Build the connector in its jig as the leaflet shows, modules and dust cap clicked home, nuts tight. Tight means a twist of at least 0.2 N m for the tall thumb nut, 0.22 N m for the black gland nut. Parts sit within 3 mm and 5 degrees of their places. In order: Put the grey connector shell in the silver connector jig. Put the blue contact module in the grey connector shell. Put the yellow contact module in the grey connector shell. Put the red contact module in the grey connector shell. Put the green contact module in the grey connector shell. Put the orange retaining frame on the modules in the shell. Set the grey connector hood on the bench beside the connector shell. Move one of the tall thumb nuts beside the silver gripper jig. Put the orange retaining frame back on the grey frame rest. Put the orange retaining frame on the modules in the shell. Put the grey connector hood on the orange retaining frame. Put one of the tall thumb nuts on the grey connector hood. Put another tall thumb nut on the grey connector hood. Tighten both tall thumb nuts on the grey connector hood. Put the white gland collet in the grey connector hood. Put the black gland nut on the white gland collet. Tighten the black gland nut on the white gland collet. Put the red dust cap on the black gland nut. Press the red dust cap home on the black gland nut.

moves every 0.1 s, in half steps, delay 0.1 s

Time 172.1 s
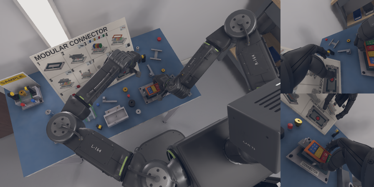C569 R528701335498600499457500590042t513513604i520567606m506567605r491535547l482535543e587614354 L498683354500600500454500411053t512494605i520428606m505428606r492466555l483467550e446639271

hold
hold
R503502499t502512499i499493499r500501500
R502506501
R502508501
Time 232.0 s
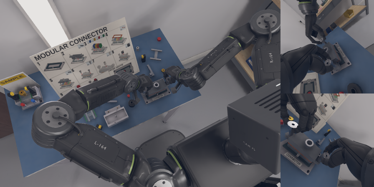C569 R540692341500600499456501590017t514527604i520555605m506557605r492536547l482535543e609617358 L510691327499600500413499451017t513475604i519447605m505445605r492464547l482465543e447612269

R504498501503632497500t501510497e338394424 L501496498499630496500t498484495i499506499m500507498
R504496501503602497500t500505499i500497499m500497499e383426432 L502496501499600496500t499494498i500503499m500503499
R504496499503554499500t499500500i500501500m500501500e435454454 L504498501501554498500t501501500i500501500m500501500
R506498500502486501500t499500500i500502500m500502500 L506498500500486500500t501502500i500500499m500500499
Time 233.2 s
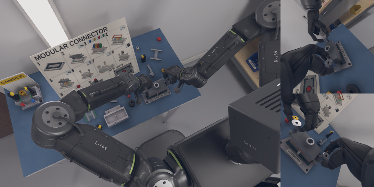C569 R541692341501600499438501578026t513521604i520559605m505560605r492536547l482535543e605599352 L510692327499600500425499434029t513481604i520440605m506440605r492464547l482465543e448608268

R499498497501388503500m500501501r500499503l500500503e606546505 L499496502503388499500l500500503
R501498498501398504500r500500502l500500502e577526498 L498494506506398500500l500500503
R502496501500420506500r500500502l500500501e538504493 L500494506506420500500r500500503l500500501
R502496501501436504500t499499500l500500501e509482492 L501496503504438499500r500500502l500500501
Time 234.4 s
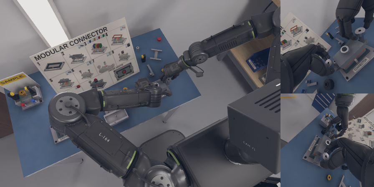C569 R540692341501600500405501470030t512518605i520560605m505561606r492534556l482533550e623606353 L510691327500600500533500406030t513482604i520439605m506440605r492466555l482467550e452619280

R501500498500444500500 L501500498500446500500e561448551
R501500498500416500500 L501500498500418500500e602416569
R501500498499388502500t500505500i500497501m500495500 L501498498499392502500t500496500i500503500m500504500e635402576
R501498498497370501500t500506500m500494500 L499496497499374502500t500495500e643412566
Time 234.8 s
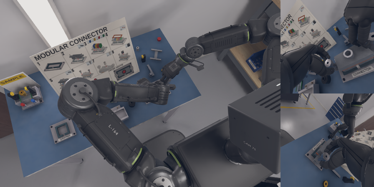C569 R540692341501600501420502440030t512518605i520560605m505561606r492534556l482533550e625620356 L511692327501600500561499421030t513482604i520439605m506440605r492466555l482467550e462610289

R501498496497380501500i500496501m500494500 L501496498499382502500m500504500e621438548
R497498495497420501500t500501499i500499499m500498499 L501496498499420502500t500496500i500503501m500505500
R497498495t501505499i500497499m500496498r500500499 Lt500501500i500503501
Rt501512496i500494498m500494497r500500497l500500498 Li500504500m500499500
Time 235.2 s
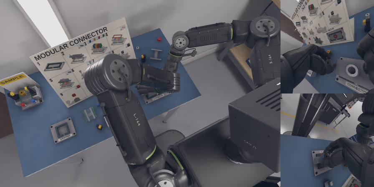C569 R541692341500600499474499403021t513523605i520556606m505556606r492534556l482533550e614626359 L510691327500600500597500474022t513478605i520443605m506444605r492466555l482467550e482598298

Rt501516495i499493498m500493497 Lt500495499i500501499m500503499l500500499
Rl501500498 Lt501487496i500504498m499506497r500500498l500500498
R499498497502502501500t500516495i499493498m500492497r500500498l501500498 L501498496500504500500t501485496i499504498m499507497e504496499
R499498497503536499500r500500498 L499498497500536500500t501489497r500500497l501500498e504478489
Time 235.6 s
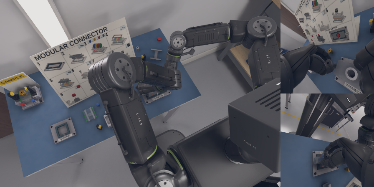C569 R541692341500600499479499402018t513525604i519554605m505555605r492534553l482533548e613627359 L510691327500600500598500480019t513476604i520445605m506444605r492466555l482467550e484598298

R501498498503580499500r500500498l500500498e561486493 L499498497500580500500t501489497i499505499m500507497l501500498
R501498496500616500500t501517495r500500498l500500498e580470486 L499498496500614500500t500489497m500507498r500500498e447482462
R501498496499632502500t502517494i499493498m500491497r500500498 L499498496500628500500t500487496m500507498r500500498l500500498e410504447
R499498497499622502500r500500498l500501498 L499498496500618500500t500485495i499506498m500508497r500500498l500500498
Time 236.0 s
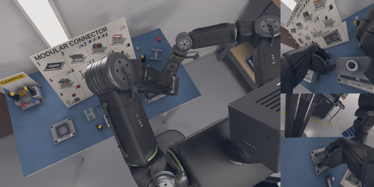C569 R541692341501600501446501416017t512525604i520554605m505556605r492533551l483533546e620624358 L510691327500600500584500446018t514476604i519446605m505445605r492466552l483467547e482594295

R499498497499602502500 L499498496501600498500t500483494i499507498m500509496r500500498e404526439
R501498498499586502500 L499498497503584499500r500500498l500500498e404540439
R501498496499578502500r499501499l500501499e494438485 L499498497503578499500t499483495e403554435
R502498494497578501500e516502497 L499498497502578501500r500499498l500499498e409558430
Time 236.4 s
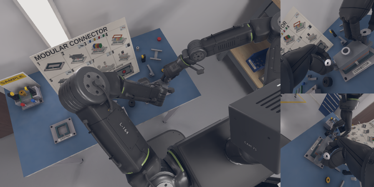C569 R540692341501600501406501466017t512525604i520554605m506556605r492533549l482534544e626612354 L511691327500600499537499407017t514475604i519446605m505445605r492467549l482467545e466598286

R502498494497582501500e538566506 L498498499500582500500e419556427
R501498498499588502500 L500498500500586500500e431550429
R502498501502604501500t504516495m499489496r500501499 L499500497500600500500e444538433
R499498502502618501500 L499500496501612498500t498483494r499499500l500499500e474502456
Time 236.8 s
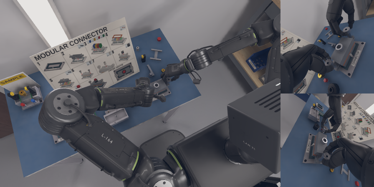C569 R540692341501600499401502512017t511526603i520554605m506556605r491534548l482535543e630616354 L510691327499600499490499401017t514475604i519446605m505445605r492466548l482466543e452606274

R499496502503604503500 L501498498501600496500
R500496500503578503500e449516515 L502498501504574495500
R502496501501554503500 L499498504503550497500e546436526
R503498499500544500500e451486507 L499498504503538499500r500499499e519478513
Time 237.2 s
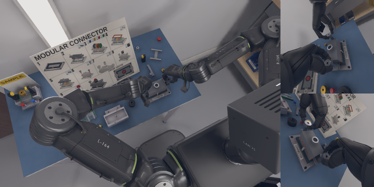C569 R540692341500600500424500565017t513525604i520554605m505555605r492535547l482535543e624624357 L511692326500600499437499422017t512475604i519446605m505444605r491465548l482465543e451602270

R503498499501540498500e452476505 L501498504502536501500t500486496i500505499m500509498
R503498499501540498500e445472501 L501498503502536501500t500484495i500506498m500509497
R503498499501540498500e446470499 L502498501500540500500t500483494e447596474
R501498498500562500500e408436491 L500500500500560500500
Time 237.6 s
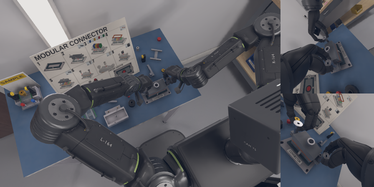C569 R540692341500600500443500582017t514525604i520555605m505555605r492535547l482535543e616621358 L510691327499600500421500438017t513476604i520447605m505445605r491464547l482465543e451603270

R503498499501594498500e355390467 L501500498498592499500
R503498499501620498500e328376442 L501498498499618497500
R504498501503634497500t501514496m500491497r500501500l500501500e338394428 L503498499499632496500t498484495i499505499
R504498501503606499500t500507498i499497499m500496499l500501500e384432437 L503498499499604496500t499493498i499503499m500504499
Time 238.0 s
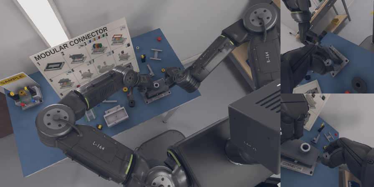C569 R540692341500600499486501599017t514525604i520554605m505555605r492535547l482535543e596607354 L510692327498600500402498480017t514475604i520446604m505445605r491464547l482465543e446620270

Rt499500500i500501500m500501500r500499500l500499500e434458457 Lt500501500i500501500m500501500
R504498499500492500500t500500499i500502500m500502500r500499500l500499500 L506498500500492500500t500502500i500499500m500500499
R504498499500430500500t500499500i500503500m500502500e527472496 L504498499500432500500t500502500i500499500m500499500
R505498497500388500500i500503500m500503500 L503500499500390500500t499502500i500498500m500498500e472458443
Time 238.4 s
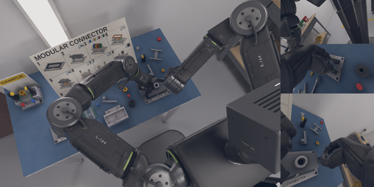C569 R540692341500600500528500596021t513522604i520555605m505556605r492535548l482534543e581597346 L510692327500600500402500521020t514477604i520446605m505444605r491464547l482465543e449625276

R504498495500368500500t499498500i500504500m500504500e604500530 L501500498500372500500t500503500i500496500m500496500
R504498495500378500500i500502500e627530543 L503498499501382498500t500503500m500496500
R505500497500400500500r500500501l500500501e627550543 L504494499501404498500e530392497
R504500499502418501500t500498500i500501500r500499503l500500502e613552533 L505494497501424496500m500499500r500500501l500500501e528422505
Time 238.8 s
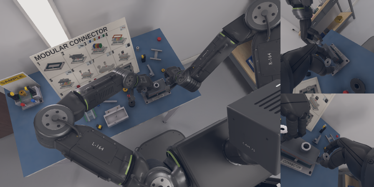C569 R540692341500600499462501593026t513520604i520559605m505560605r492535547l482534543e595596349 L510692327498600500410498456027t514480604i521442605m505441605r491464547l482465543e446615269

R503498499501428503500t499498500l500499502e602550523 L506496494499434497500t499501500r500503503l500500503e501490492
R501498498499418502500r500500506l501499505e608552516 L504498493499424497500i500499500r500502505l500501503e471558478
R501498498500398500500r500500504e613552508 L501500496500400500500r500501503l501503503e466592487
R500498500499392502500r500500503e595540499 L497496503504394499500r500500502l501502503
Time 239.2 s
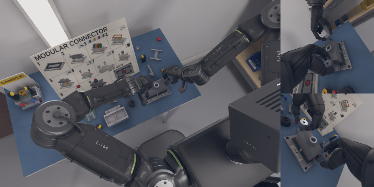C569 R541692341501600500425501566029t513519604i520560605m505561605r492534551l482533546e613604354 L511692326500600498437498422029t513481604i520441605m505440605r492466550l482465545e447609268

R502498501501410504500r500500502e558520496 L498494506506410500500r500500502
R502496501500432506500l500500501 L501494504506432500500l500500502
R500496500501446504500e489468490 L501498503504446501500r500500502
R499498497499450502500 L500500500502452501500r500500502l500500501e518508535
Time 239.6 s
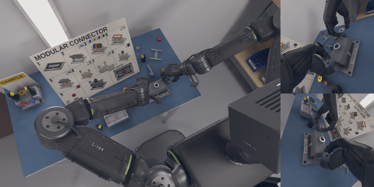C569 R541692341501600500402501517029t513518604i520560605m505561605r492534555l482533549e625608353 L510691327500600500486500401029t513482604i520440605m505440605r492467553l482467548e445620269

R501498498500452500500e449436481 L501500498500454500500l500500501
R499498502500456500500 L499498497500454500500
R497498503502458501500e500516506 L501498496499456502500r500500501e525494540
R498498499501458503500 L503498499499458502500e529482541
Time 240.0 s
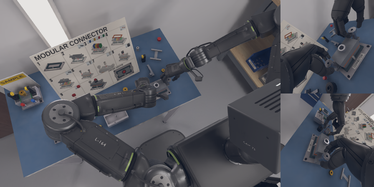C569 R541692341501600500401501488029t513518604i520560605m505561605r492534555l482533549e619599351 L510691327501600500514500401029t513482604i520440605m505440605r492467555l482467550e448621274

R501498496499456502500 L503500499499458502500e533472542
R505498497497456501500e548598522 L503500499500458500500e537470542
R503498497500456500500 L501498498500458500500e539466540
R501500498500448500500 L501498498500450500500e559448551
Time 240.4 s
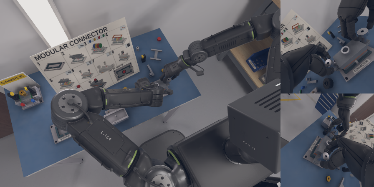C569 R540692341500600500407500464029t513518604i520560605m505561605r492534555l482533549e625610354 L510692327501600500538500408029t513482604i520440605m505440605r492467555l482467550e453618281

R501500498500420500500 L501500498499422502500e601416571
R501500498500390500500t500503500i500498500m500496500 L501498498499394502500t500497500i499502500m500504500e635400578
R501500498499370502500t500505500i500497500m500495500 L500498500499374502500t500496500i499503500m500505500e644410568
R499498496497376501500m500495500 L500496500499380502500t500496500e622440550
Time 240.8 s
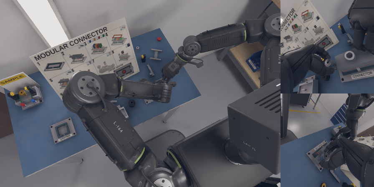C569 R541692341501600501430501429029t513519604i520560605m505560605r492534555l482533549e623621357 L510692327501600500572499431028t513481604i520440605m505440605r492467555l482467550e467606292

R497496495497416501500t500504500i500497501m501500500 L501496498499416502500t500496500i500503500
R497496495500458500500t500503500i500497500m500500499 Li500503500m500499500
R499498496500486500500t500499500i500496500 Lt500502500
Rt500504499i500499499m500496499 Lt500499500i500499501m500502500
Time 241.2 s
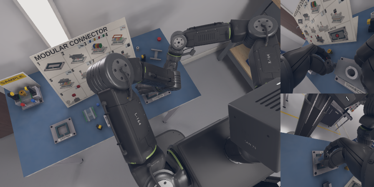C569 R540692341500600499478499402021t513523605i520556605m506558605r492534555l482533549e613626359 L510692327500600500598500478021t513477604i520444605m505443605r492467555l482467550e483599298

Rt500509498i499498499m500494499r500500498l500500498 Lt500492498i500502499m500505498r500499499l501500499
Rt500509498m500495499 L499498497500502500500t501486496i499505498m500508497r500500497l501500498
R499500497502532501500t500509498i499497500r500500497l501500498 L499498497502532501500e505478491
R499500497503578499500t500511497i500496499m500495498l501501498 L499498497502576501500t501488497i499505499r500500498l501500498
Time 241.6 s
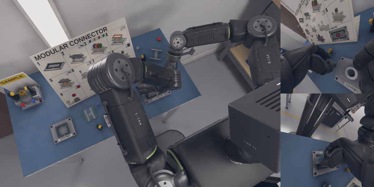C569 R541692341500600499480499402019t513523604i520555605m505555605r492534554l482533548e612626359 L511692327500600500598500480019t513476604i520444605m506444605r492466554l482467549e483599298

R501498498500614500500t500512496r500500498 L499498496500612500500m499507498r500500498l500500498
R501498498500632500500t501513496i499496499m499494498r500500498l500500498e580460482 L499498496500628500500t501485496i500506499r500500498e418498448
R499498497499622502500t502514496i499495499m499492498r500500498l500500498 L499498496500620500500t501483494m499508497r500500498l500500498e405514442
R499498497499604502500t503515495i499493498m499490497r500500498 L499498497500600500500t500483494i499507498m500509497r500500498e400530440
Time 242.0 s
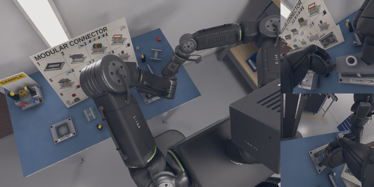C569 R541692341501600501432501427018t512525604i520555605m506556605r492534551l483534546e623623357 L511692327500600500574500432018t514475604i519445605m505445605r492467551l482467547e478595293

R499498497499586504500t502516495r500500498l500500498 L499500497500584500500t500482494i499508498m500510496r500500498l500499498e404540439
R501498496499578502500t502517494i499492497m500490496r500501498e492434485 L499498497501578498500t499483494r500499498e407552436
R502498494497576501500l500501499e512492495 L499498497501578498500e408556428
R502498494497582501500l500501499e534558505 L499500497503580499500e417558427
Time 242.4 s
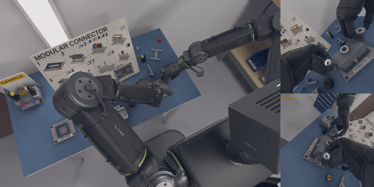C569 R540692341501600501403501475017t513525604i520554605m505555605r492534549l482534544e626610354 L510691327500600499527499404017t514474604i520445605m505445605r492466549l482466544e462600283

R501498498499588502500 L500498500502584501500r500499499l500499499e431552429
R502498501502604501500i499493498r499501499 L500500500500598500500e444540433
R499498502502618501500 L501500498498614499500e469506452
R499496502503608503500 L501498498501602496500
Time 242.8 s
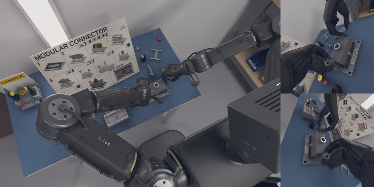C569 R541692341501600499403502525017t512526604i520554604m505556605r492535548l482535543e630619355 L510692327499600499477499403017t513475604i520446605m505445605r492465548l482465543e450608272

R500496500503582503500e447522514 L502498501504576495500r499499499
R502498501502558501500e451502509 L499498502503554497500e548428528
R503498499500546500500e449484507 L501498504503542499500e529464522
R503498499500542500500e448476504 L501498504502538501500
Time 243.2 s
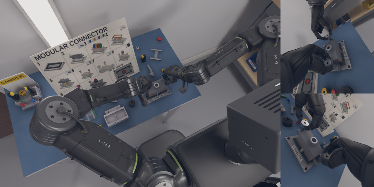C569 R540692341500600500429500571017t513525604i520554604m505555605r491535547l482535543e622624357 L510692326500600499432499427017t512475604i520446605m505445605r491464547l482465543e452601270

R503498499501540498500e445474501 L501498503502538501500
R503498499501544498500e441468500 L502498501500542500500e447604474
R501498498499568497500e397424487 L502498501500568500500
R503498499500600500500e347384460 L500498500500598500500
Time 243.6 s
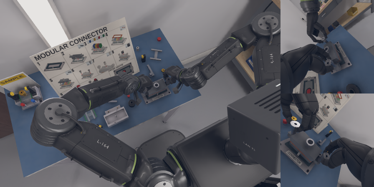C569 R540692341500600499449500586017t513525604i520554605m505556605r491535547l482535543e613620358 L510692327499600500417499444017t514476604i520446605m505446605r491464547l482465543e449608269

R504498501503624499500e325374437 L501498498501622498500
R504496501503632497500t502513496i499493498m499491496e345402428 L503498499499630496500t499485495i499505498m500506498
R504496499503598497500t500505499i499498500m500497499e395438442 L503498499499596496500t499494498i500502499m500503499
R504498499503548499500t499500500i500501500m500501500e445464463 L504498499499548497500t500501500i500501500m500501500
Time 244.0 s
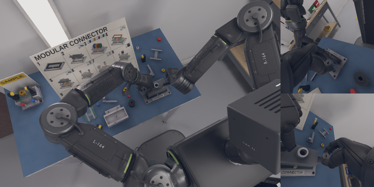C569 R540692341500600499510501600017t514525604i520554605m505555605r491535547l482535543e588602350 L510692327499600501400499503017t514475604i520446605m505445605r491464547l482465543e447624273

R506498500500478500500t499500500i500502500m500502501 L504498499500478500500t500502500i500499500m500500499
R504498499500420500500t500499500i500502500m500503501 L505498497499422502500t500502500i500499500m500499500
R504498499500382500500t499499499i500503500m500503500 L503500499499384502500t500502500i500498500m500498500e471458440
R503500497500368500500t498499499i500503500m500503500e610504532 L503500499500372500500t500503500i500496500m500496500e485422455
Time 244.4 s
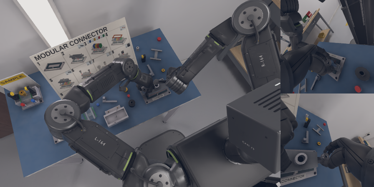C569 R540692341500600500514500599022t514522604i520556605m505557605r491535547l482535543e583596346 L510692327499600500400499506021t514478604i520445605m505444605r491464547l482465543e447625274

R504498495500378500500t498499499i500502500e627530542 L502498501503384499500t500503500
R503498497499396502500m500501500e629550542 L504496499503404497500e523406493
R504498499501412503500t500498500i500501500m500501500r500500501l500500502e622556531 L506496496501420496500r500500502l500500501e507460492
R503500499499414502500t500498501r500499505l500499503e619558522 L507496492499422497500t499501500i500499500r500501503l501502503e483532482
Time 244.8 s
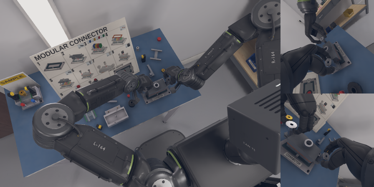C569 R540692341501600499447501585026t513520604i520558605m505560605r491535547l482535543e602599351 L510692328498600500419499441028t514481604i520441605m505440605r491464547l482465543e447610268

R501500496499398502500i500502501r500500504l501498505e622560513 L504498495501402498500r500502506l500502504e473578485
R499498497499388502500r500499502l500499503e606546503 L499496502503390499500l500501502
R500496500501402504500r500498503l500500502e573526496 L498494506506402500500m500499500r500500503l500500501
R501496503500424506500r500498503l500500501 L500494506506426500500r500500502l501500501
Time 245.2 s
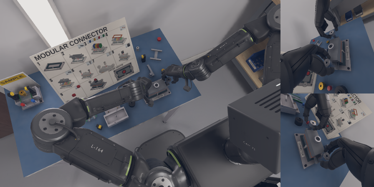C569 R540692341503600499410503544030t512518604i520560606m505560605r491535551l482533547e620607354 L510692326500600498460498409029t513481604i520440605m505439605r491466552l482467547e444618266

R500496500501442504500r500500503l500500501 L499496502504444501500
R499498497501450503500r500500501l500500501 L500498500502452501500r500500502l500500501
R501498498499454502500r500501501l500500501e455438483 L499500496500454500500l500500501e518500535
R500498500500456500500e464456488 L501500498500456500500l500500501
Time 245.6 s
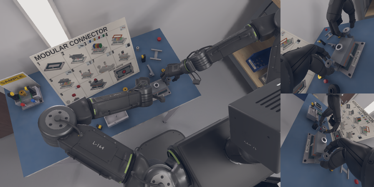C569 R541692341501600500400501505030t512518604i520561606m505560605r491533555l481533548e622604352 L510692327500600500498500400030t513482604i520440605m505439605r491466554l482467548e446623270

R499496502501458503500l501500501 L501500498500456500500l500500501e525484540
R498498499501458503500e525548514 L503500499500456500500l500500501e530476543
R501500498499456502500 L503498499499458502500e536468545
R501500496499454502500l500499501e546594521 L503498499499458502500l501500501e540468547
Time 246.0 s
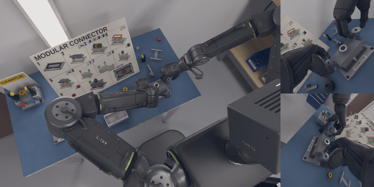C569 R540692341501600500402501479030t512518604i520561606m505561605r491534555l482533549e620601352 L510692327501600500524500403030t513482604i520440605m505439605r491466555l482467549e450621277

R503498497499456502500e536590518 L501498498499458502500e541468543
R503498497500454500500 L501498498500456500500e543462541
R501498498500432500500 L501500498500434500500e583426561
R501500498500402500500t500502500i500497500m500498500 L501500498500404500500i500501500m500501500e623402576
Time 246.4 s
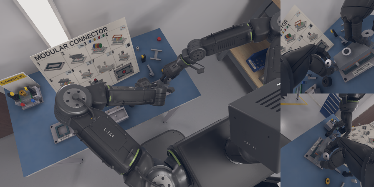C569 R540692341500600500411500455030t512518604i520561606m505561605r491534555l482532550e627616355 L510692327501600500548500412030t513482604i520440605m505439605r491466555l482467550e456616284

R501500498500376500500t500505500i500493500m500495500 L498498499499380502500t499496500i500504500m500504500e644404574
R501498498497368501500t500505500 L500496500499372504500e636428559
R499498496497398501500t500505500m500495500 L501496498499400502500i500504500m500504500e595458537
R497496495499442502500t500501499i499497499m500498499 L501496496499442502500t500497500i500504500m500504500
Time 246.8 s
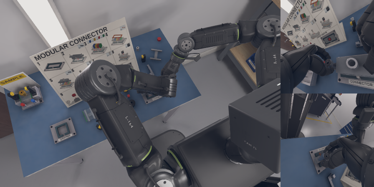C569 R541692341501600500456501410022t513522605i521556606m505558606r491534555l482532550e618625358 L510692327501600500590499456024t513479604i520443605m505442605r491466555l482467550e477601296

Rt501506498i499495498m500497498r500500499l501501499 Lt500497500m500504500
Rt501514495i498492497m500494497r500500497l501500498 Lt501496499i499501499m500501499
Ri499494498m500495498 Lt501488497i499504499m500504498r500500498l500500498
Rt500513497m500496499l501500498 Lt502482494i498508497m500507496
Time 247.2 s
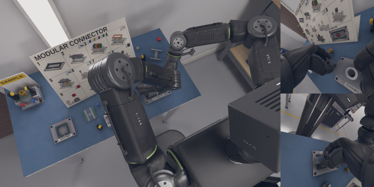C569 R540692341500600500480500402018t513523604i520553605m505555604r491534554l482533549e613626359 L510692327500600500598500480020t512478604i520445605m505444605r491466555l482467550e483598298

R499498497501516498500t500512497r500500498l501500498 L501498498500518500500m500508497r500500497e504488495
R499498497501558498500r500500498 L499498497502558501500t501485496l501500498
R501498498500600500500r500500498l500500498e573482490 L499498497502598501500t500490498i499506499m500506499r500500498e477466467
R501498498500628500500 L499498496500624500500t501488497m500507498r500500498l501499498e431492454
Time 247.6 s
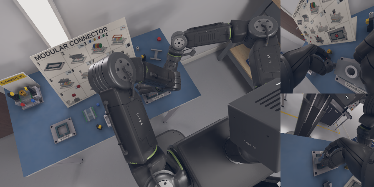C569 R540692341501600500469500405017t513524604i520553605m505555605r492534552l483533547e615626358 L510692327500600500595500469018t513475604i520446605m505445604r491466553l482467548e484597297

R501498498499628502500t501513496i499493498m500494498r500500498l500500498 L501498496498626499500t501486496i499507499r500500498l500500498e407508444
R498498499499612502500t502515495m500492497r500500498 L499498496500610500500t501483495i499508498m500508497r500500498l500500498e397524441
R498498499499592502500t503516495i499491498m499491497l500501498 L499498497501590498500t501483494r500500498l500500498e402534439
R501498498499580502500r500501498e493428483 L499500497501578498500r500499498e405546437
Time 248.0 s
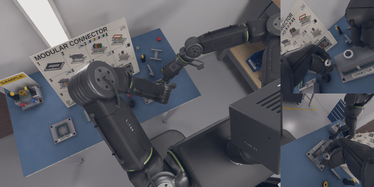C569 R541692341501600501414501449017t512525604i520553605m506556605r492534549l482533545e626617356 L511692327500600499553500415018t513476604i520446605m505445605r492466550l482467545e471596289

R502500494499576502500e505472491 L499500497501576498500t500484494i499509497r500499498l500499499e409554432
R500500494497580501500i498491497l500501499e528538503 L499500497502580501500e414558428
R501498496499584502500e535578509 L500498500502582501500e425554427
R500498500502596501500 L500498500500592500500e437546429
